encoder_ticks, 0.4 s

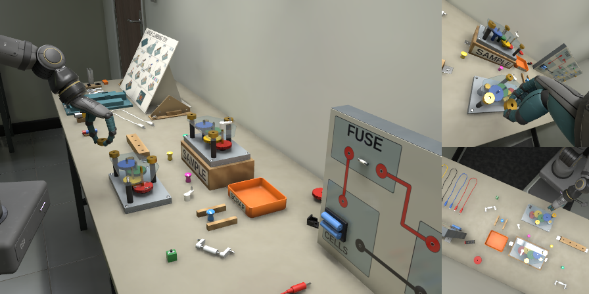R joints 2 -27 37 136 -20 46 68, 347 136 932, 1 0 -100, 93 -37 1, 18, tips 13 23 104, 18 54 105, 3 53 105. Torso joints 443. Base. Camera 531 -839 1321, 10 91 -40, 99 -11 -1
2074,1741,2466,3593,1815,2567,2820,18,13,23,104,18,54,105,3,53,105,443,0,0,2048

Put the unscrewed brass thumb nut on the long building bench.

2152,1839,2783,3616,1716,2532,3121,3,14,36,100,18,46,103,3,48,103,443,0,0,2048
